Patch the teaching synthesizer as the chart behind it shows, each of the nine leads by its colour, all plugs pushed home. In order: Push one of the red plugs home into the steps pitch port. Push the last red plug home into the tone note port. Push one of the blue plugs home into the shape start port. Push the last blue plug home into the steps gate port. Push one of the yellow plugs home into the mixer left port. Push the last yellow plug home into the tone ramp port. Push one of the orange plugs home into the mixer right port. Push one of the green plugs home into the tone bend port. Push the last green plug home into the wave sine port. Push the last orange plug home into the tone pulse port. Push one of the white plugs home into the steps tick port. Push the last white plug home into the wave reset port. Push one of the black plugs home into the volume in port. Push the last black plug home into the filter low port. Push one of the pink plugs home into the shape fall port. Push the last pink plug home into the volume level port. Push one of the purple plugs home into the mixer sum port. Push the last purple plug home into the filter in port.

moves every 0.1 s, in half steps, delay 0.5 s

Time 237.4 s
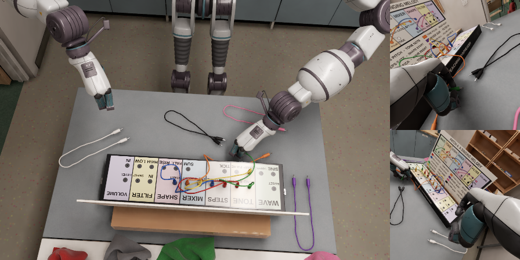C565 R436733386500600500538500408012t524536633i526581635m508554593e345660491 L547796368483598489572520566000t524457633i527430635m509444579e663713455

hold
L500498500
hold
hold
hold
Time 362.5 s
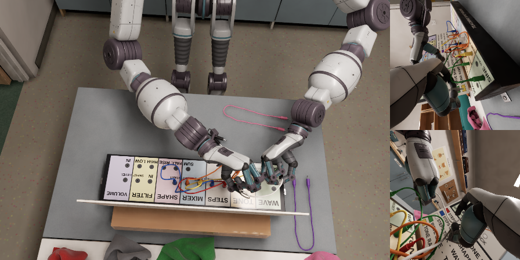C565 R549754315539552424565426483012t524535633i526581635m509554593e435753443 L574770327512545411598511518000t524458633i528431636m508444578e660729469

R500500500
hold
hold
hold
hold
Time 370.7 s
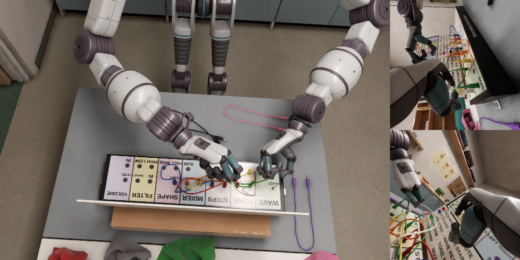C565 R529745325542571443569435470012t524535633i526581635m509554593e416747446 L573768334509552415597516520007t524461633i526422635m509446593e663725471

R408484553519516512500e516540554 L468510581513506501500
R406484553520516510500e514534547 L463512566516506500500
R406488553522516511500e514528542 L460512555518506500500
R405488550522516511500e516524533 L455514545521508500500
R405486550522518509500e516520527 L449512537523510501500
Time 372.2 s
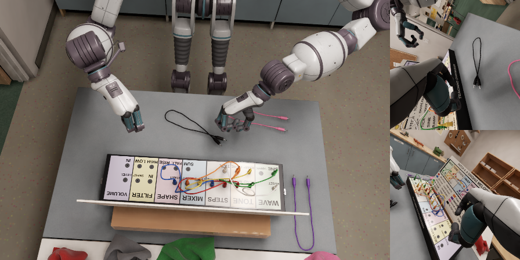C565 R453733367508598481555480419012t524535633i526581635m509554593e410761476 L534774379496589454600507506007t524461633i526422635m509446593e659723461

R455490524512510505500e501496493 L429520536531508495500
R474494514507506504500e501498493 L443516535524506497500
R489496506 L463510526515504498500
L479506518510502498500
L491502508
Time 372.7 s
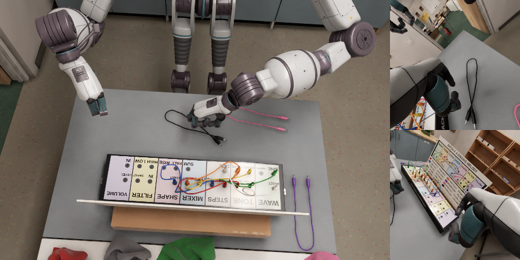C565 R431729379502600495542494409012t524535633i526581635m509554593e402758480 L512779387497598483600503497007t524461633i526422635m509446593e643731445

hold
hold
hold
Lt500499500i500502500
Lt500496500i501505500
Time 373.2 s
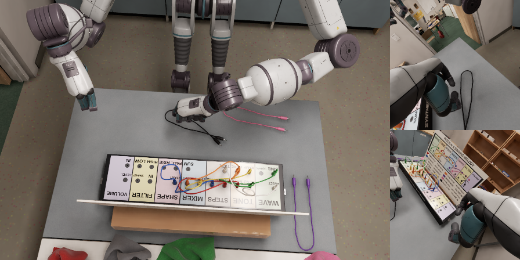C565 R426728382500600499538499408012t524535633i526581635m509554593e402757479 L501783395500600499600500493007t524461633i526422635m509446593e629736437

hold
Lt500496500i501504500
Lt500497500
Lt500500499i500502499
Lt501494497i501507497m500500497
Lt500499500i500501500m500500501
Lt500496499i500503499m500500499
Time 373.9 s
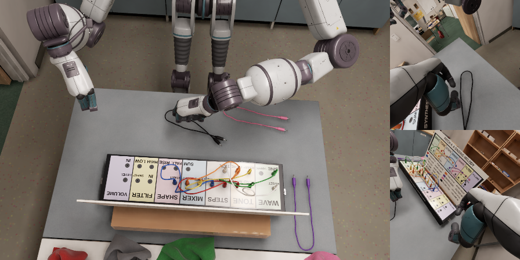C565 R426728382500600499538499408012t524535633i526581635m509554593e402757479 L501783395499600499600501493002t524458633i527426635m509446593e629736437

Lt499501502i499497502m500500502
Lm500500501
hold
Lt500501500
L500502500
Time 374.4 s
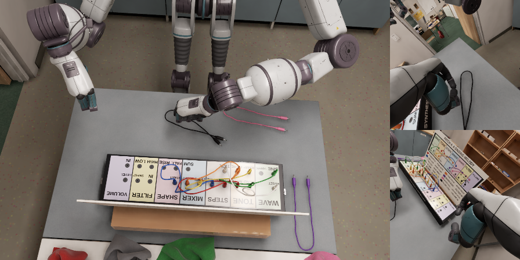C565 R426728382500600499538499408012t524535633i526581635m509554593e402757479 L501783395499600499600501493000t525453632i528432634m509446592e629736437

L500514500
L500528500
L500550500
L500564500
L499560502
L500542500499500502500
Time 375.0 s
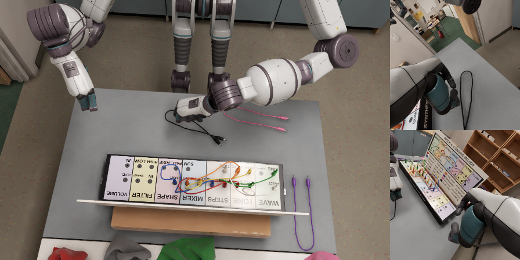C565 R426728382500600499538499408012t524535633i526581635m509554593e402757479 L501783395499600499600501493000t524454633i527430635m509446593e629736437

L502532504
L503526508
L505514518
L508504531
L510502540i500499500
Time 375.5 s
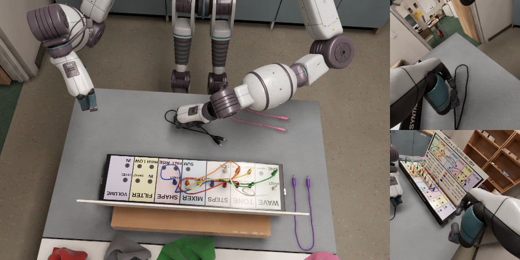C565 R426728382500600499538499408012t524535633i526581635m509554593e402757479 L500796395499600499600501493000t524454633i527430635m509446593e627740440

R500500500 L511502542
L511502542
L511502539i500499501
L510502540
L510502540
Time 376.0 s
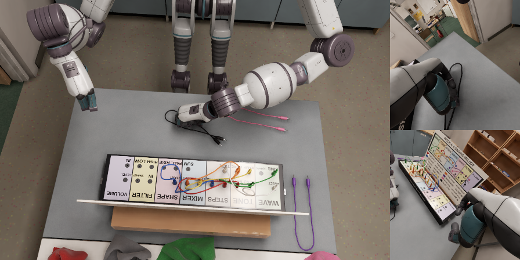C565 R426728382500600499538499408012t524535633i526581635m509554593e402757479 L502800401499600499600501493000t524454633i527430635m509446593e630742445

L511502542i499499501
L511500539
L508498534
L506492524
L502476507
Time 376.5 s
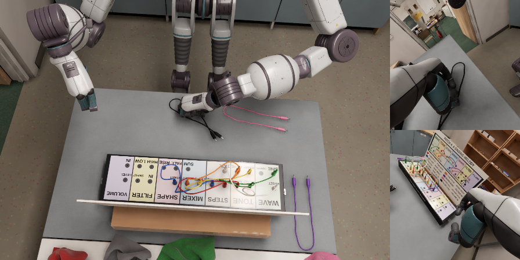C565 R426728382500600499538499408012t524535633i526581635m509554593e402757479 L505800411499600499600501493000t524454633i527429635m509446593e635742451

L498458493
L495440490
L498434493
L498442496
L500462497
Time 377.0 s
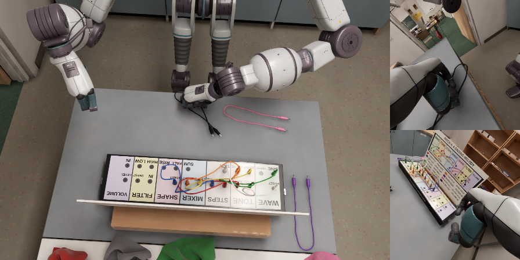C565 R426728382500600499538499408012t524535633i526581635m509554593e402757479 L507799419499600499600501493000t524454633i527429636m509446593e638742455

L498482499
hold
L500500500
hold
hold
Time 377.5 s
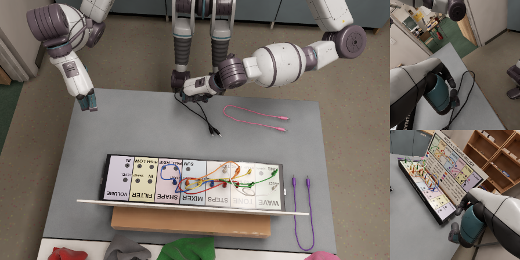C565 R426728382500600499538499408012t524535633i526581635m509554593e402757479 L506785417499600499600501493000t524454633i527428636m509446593e639738450

L501500498500504500500
L501500496500510500500
L502500491500520500500
L504500490500528500500
L508500485500532500500
L510500485501536498500
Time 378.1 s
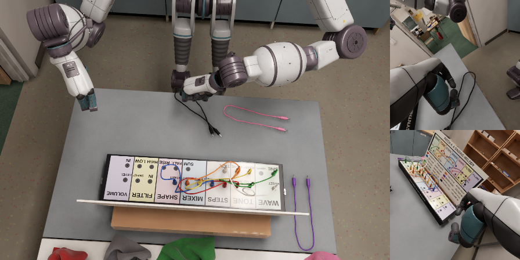C565 R426728382500600499538499408012t524535633i526581635m509554593e402757479 L506783417499600499600501492000t524454633i527428636m509446593e639738449

L512500481501538498500
L514500478501538498500
L518500471501538498500
L520498465501536498500
L524500460501536498500
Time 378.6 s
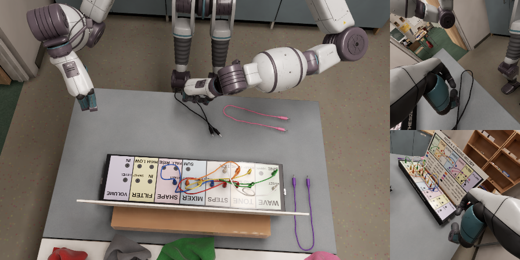C565 R426728382500600499538499408012t524535633i526581635m509554593e402757479 L508783414499600499595501467000t524454633i527428636m509446593e637734442

L528500456501536498500
L531498450500536500500
L533498444500538500500
L537500440500538497500
L536500438500534497500
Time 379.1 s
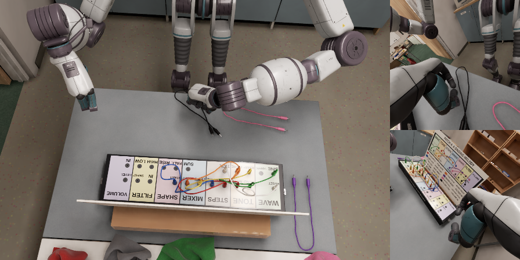C565 R426728382500600499538499408012t524535633i526581635m509554593e402757479 L513783406499600499578500437000t524454633i527428636m509446593e632730434

L535500443500528497500
L533500447500520497500
L527500457500510497500
L518498471
L509500487
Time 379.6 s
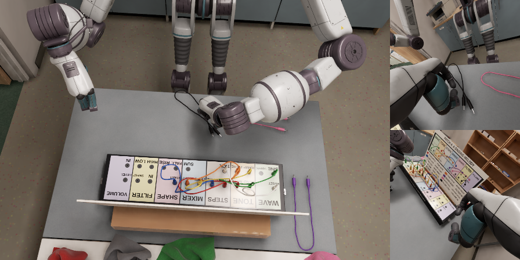C565 R426728382500600499538499408012t524535633i526581635m509554593e402757479 L522783391498600499552500415000t524454633i527428636m509446593e627725425

L504500495498500499500
hold
hold
L499512502
L499528502e497504500
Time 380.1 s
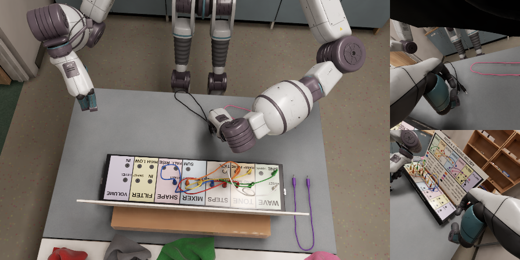C565 R426728382500600499538499408012t524535633i526581635m509554593e402757479 L528783382499600500544500410000t524454633i527428636m509446593e624723422

L499550502
L500560500
L500558500
L500544500
L499532502
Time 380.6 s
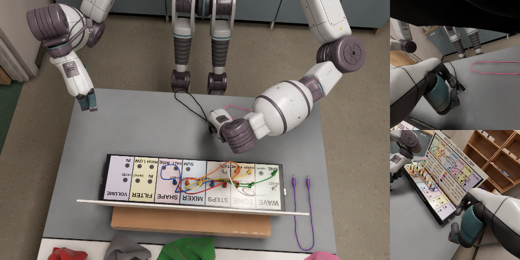C565 R426728382500600499538499408012t524535633i526581635m509554593e402757479 L528785381499600499544500410000t524454633i527428636m509446593e624723422

L499526504
L491516513
L482508521i500501500
L472504520
L466502515
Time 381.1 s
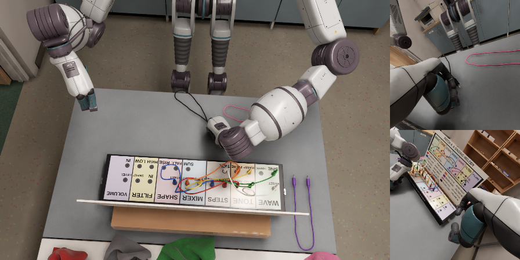C565 R426728382500600499538499408012t524535633i526581635m509554593e402757479 L528799381499600500544500410000t524454633i527428636m509446593e621728423

L462502507i500498501
L460502503
L460502503e472502486
L462502504i499498501
L461502505i499497501
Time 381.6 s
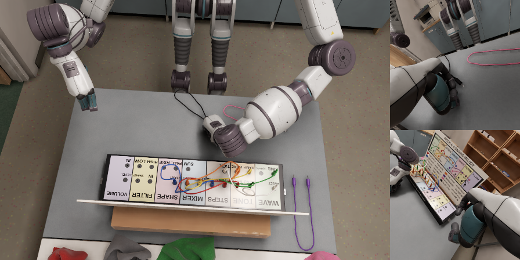C565 R426728382500600499538499408012t524535633i526581635m509554593e402757479 L524801385499600499544500410000t524454633i527431635m509446593e620730424

L464500508
L472494507i499497502
L480486504
L494472500i500500501
L505458497i500501499
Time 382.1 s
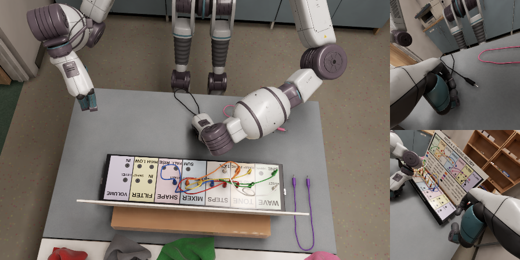C565 R426728382500600499538499408012t524535633i526581635m509554593e402757479 L513801386499600499544500410000t524454633i527430635m509446593e613731421

L510444498
L507436498i500501499
L503446497
L501464498
L502484501
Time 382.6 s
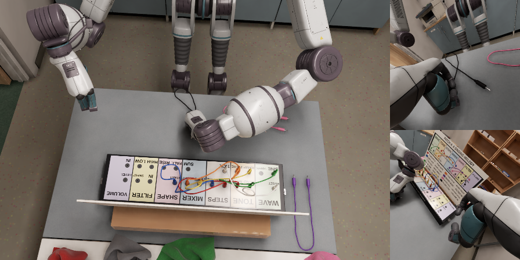C565 R426728382500600499538499408012t524535633i526581635m509554593e402757479 L509795387499600499544499410000t524454633i527428636m509446593e610730420

hold
hold
hold
L500492500500502497500t500502500i500498500
L500480500502504494500t500506500i499495500
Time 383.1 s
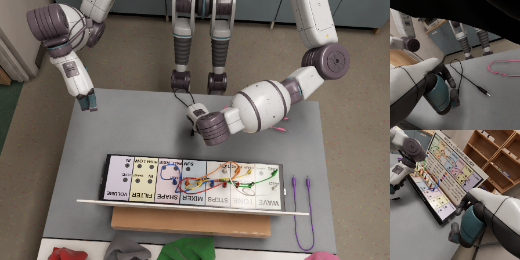C565 R426728382500600499538499408012t524535633i526581635m509554593e402757479 L510784387499600499544499410000t524454633i527428635m509446593e613727418

R500504497496500502500 L497460500505508488500t500509500i499492500e481472473
R504510493492498503500 L499446502509510484500t500508500i499493500
R506518487482496505500 L497434503510512480500
R509526481475494507500 L499432504510514477500i500498500e462448456
R510530480468494509500 L499436504509516478500e464430447
R511532475462494509500 L500442503509518478500e466424451
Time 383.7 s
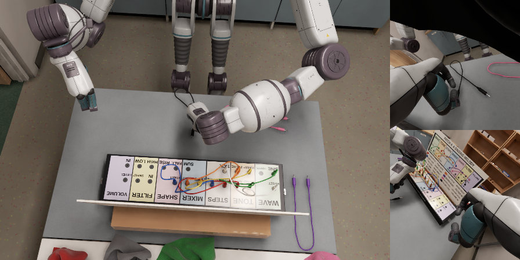C565 R426728382500600499538499408012t524535633i526581635m509554593e402758479 L510781388502600500542499409003t524458633i527425635m509446593e611724415

R512538474461494508500 L502458507507520480500e466432457
R512536474461496508500 L502464507505520483500e466434462
R512538474462498507500 L503472508505522483500e467438468
R512536474461498505500 L503476508503524484500e463438470
R511538472462500504500 L505484510503526484500e463440473
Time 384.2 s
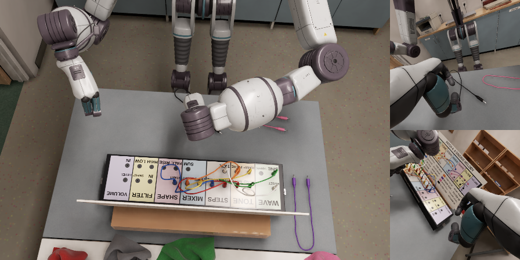C565 R427733377495598481542485410012t524535633i526581635m509554593e406762487 L511765388519598505532499405012t524464633i526419635m509446593e604713406

R511540472460502503500 L504490511502526486500e460444476
R514540472460502503500 L505494512502530486500e458446479
R514540472462502501500 L507498514500534484500e456444480
R512540471463504500500 L508500515499534486500e451436480
R511542470463506497500 L507502517498534485500e446428482
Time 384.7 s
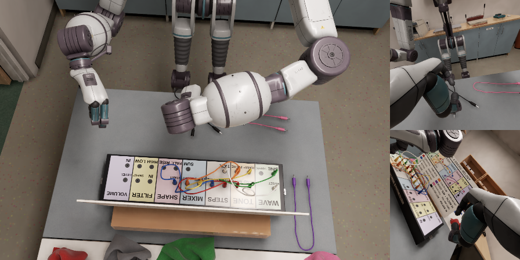C565 R430741369490586450546459421012t524535633i526581635m509554593e419771505 L512756391535593504512499401012t524464633i526419635m509446593e595696396

R511540470463508497500 L507504514496532486500e445432487
R511542472464508495500 L507512514498530487500e450448490
R511538472467508495500 L507518514498528490500e460474494
R508536475473508495500 L508526512497526492500e469498499
R506528481480506496500 L508536512498524493500e473512500
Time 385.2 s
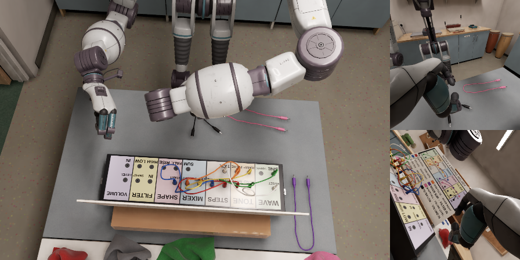C565 R434751359488562423545434440012t524535633i526581635m509554593e432776521 L515755394548587491481500402012t524464633i526419635m509446593e581676390

R504516490489504498500 L506542511497522495500
R501510496496502499500 L506556511498520496500
R501502498 L508562509498520496500
L506568508498516499500
L505576507498514499500e478540507
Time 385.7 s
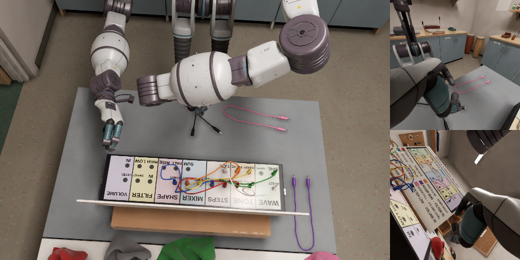C565 R436759352485541410538418456012t524535633i526581635m509554593e424773524 L517759397552582476457501410012t524464633i526419635m509446593e573670388

L503580505500512500500e476540509
L503578505500512500500
L503560505500510500500
L502538504
L502516501
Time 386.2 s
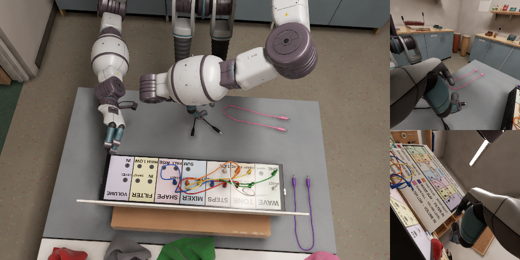C565 R437762351483536408536416460012t524535633i526581635m509554593e419772523 L519774399550579465442501419012t524464633i526419635m509446593e567678389

L502506501500502503500
L500500500
hold
L501500498
L505504494
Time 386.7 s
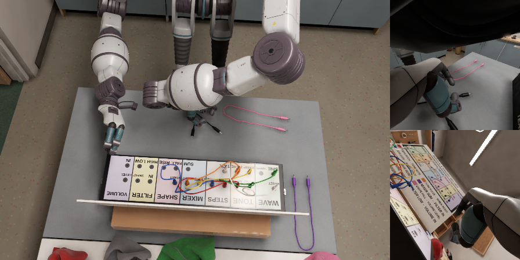C565 R437762350483537408536416460012t524535633i526581635m509554593e419772523 L520791400548579461435502424012t524464633i526419635m509446593e562688391

L512512489
L524522479
L534530471
L532528472498502499500
L524524481
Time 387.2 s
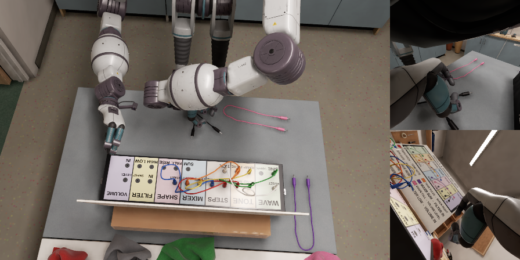C565 R437762351483537408536416460012t524535633i526581635m509554593e419771523 L520792399546579461434501425012t524464633i526419635m509446593e562688391

L513520488e502504501
L509520492e499504502
L504518498
L503516500
hold
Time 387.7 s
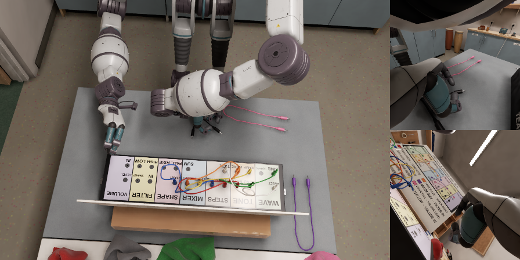C565 R437762350483537408536416460012t524535633i526581635m509554593e419772523 L527798393547579460434502425012t524464633i526419635m509446593e566691392

hold
L501510498t497501502
Lt496501502i499499501
hold
Lt497498501i500502501
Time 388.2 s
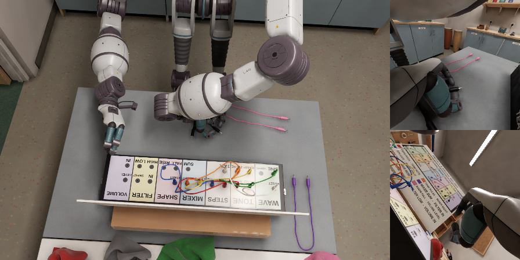C565 R437761351483536408536416460012t524535633i526581635m509554593e419771523 L528802392547579460434501425011t526464632i526419635m509446593e566691392

R500498497 Lt497496501i500504501
L504508498
L504508498t497497500i500505500
Li500505500
hold
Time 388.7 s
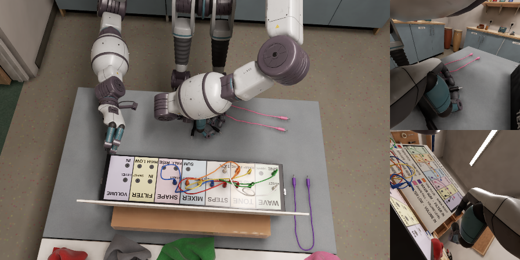C565 R437762351483537408536416460012t524535633i526581635m509554593e419771523 L528802392546579459433501425011t526464633i526419635m509446593e566691392

Lt498498501i501504501
Lt498497501i501504501
Lt498497501i501504501
Lt497496501i500505500
Lt498500500i500501499
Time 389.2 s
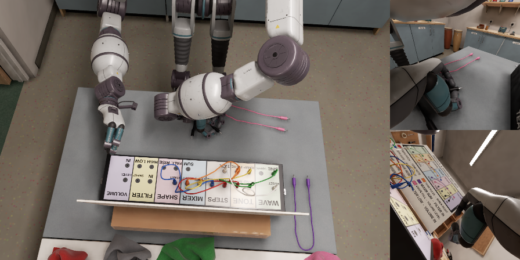C565 R437762351483537408536416460012t524535633i526581635m509554593e419771523 L528802392546579460434501425004t526461632i527426635m509446593e566692392

Lt498497499i500504498m500500498
L503506500t498494498i501506497m500501496
L503502500t498493498
L503496500i501506497m500500496
L503490500m500500496
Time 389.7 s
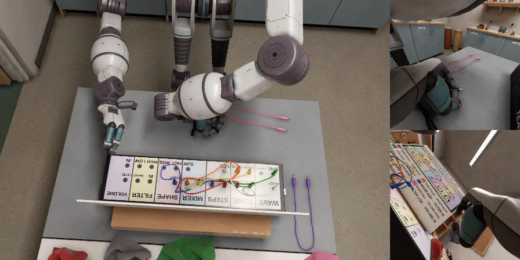C565 R437761351483537408536416460012t524535633i526581635m509554593e419771523 L528802392546579460434501425000t527459633i528431636m509446593e566691392

L500486500t500495498i501505497m500500496
L499482502t500497499i501503499m500500496
L500476503m500500496
L500460500m500499497
L500454500
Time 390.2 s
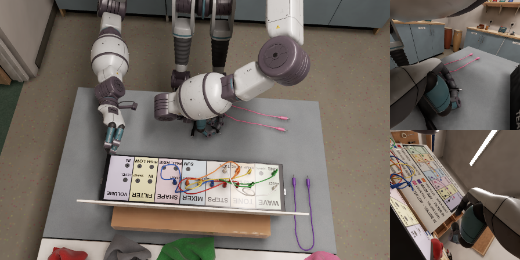C565 R437762350483537408536416460012t524535633i526581635m509554593e419772523 L529801392546579460434501425000t525458633i528432635m509446589e566691392

L500460500m500499500e507470492
L502478501e501480496
L500490500
hold
L500502500
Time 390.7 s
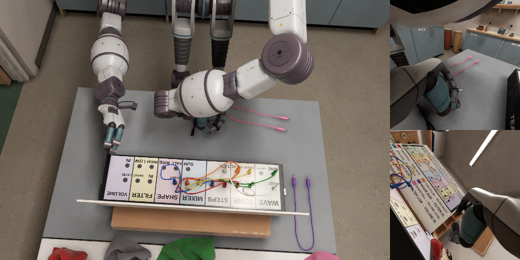C565 R437761350483536408536416460012t524535633i526581635m509554593e419772523 L529795392546579460433501425000t524458633i528432636m509446582e568687391

hold
R497500500 Li500504498
R489500501 L497500497502496501500t500495498m500500499
R476500500500502500500 L493498496503490503500i501505498m500500498
R456498499500504500500 L488496492506482505500m500500497
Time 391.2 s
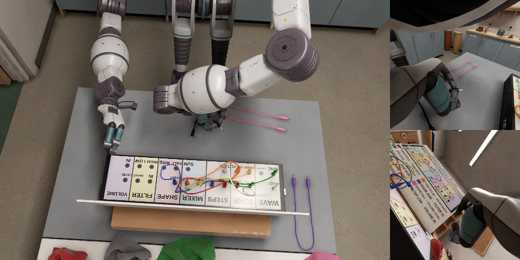C565 R437761350483537408536416460012t524535633i526581635m509554593e419772523 L529789392547579460434501425000t524458633i528432636m509445582e569683390

R443498498498506499500 L484496488506474508500t501495498
R449496498 L481494486508468509500t501494498m500499499
R466498499500504500500 L479492484506464511500i500505497
R483500501 L479492484505462512500t501493497i501506496
R496502502 L481492486507464514500t501492497i501507496m500500499e520506502
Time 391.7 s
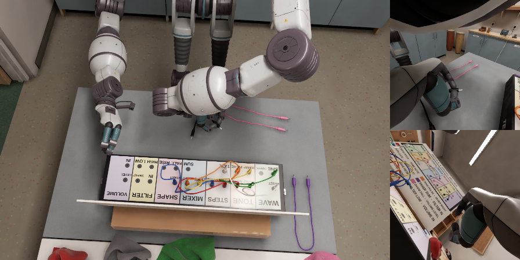C565 R433761350483536409535416460012t524535633i526581635m509554593e417771523 L528788392547580463437502422000t524458633i528432636m509445581e570683390

L479492484507464514500t501491496i501508496
L476490482505466515500t501490496i501509496
L475492483504468517500t501489495i502509495
L475492483503470518500
L473490482501472520500
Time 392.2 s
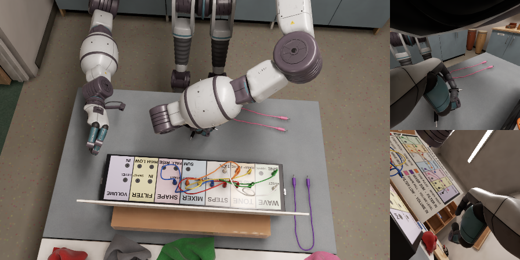C565 R423761350480536409534415459012t524535633i526581635m509554593e411768523 L522786389547587486467502406000t524458633i528432635m509444579e575686391

L471490482501474523500e527502503
L468488479500476524500
L466488478500478524500
L463488478499480526500
L459486477498482530500
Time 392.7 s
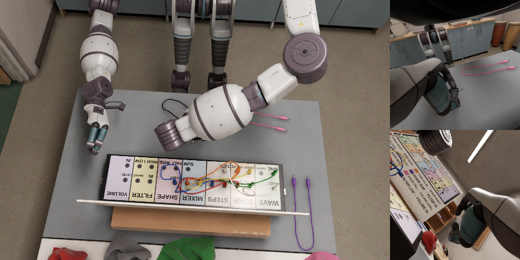C565 R423761350480536409533415459012t524535633i526581635m509554593e412768523 L515784385538593500493503400000t524457634i528432636m509444578e580688392

L456484474495480533500
L453484475494480534500e532510509
L452484473494480534500e532510509
L449482474492478533500
R500502500 L450486475491478535500
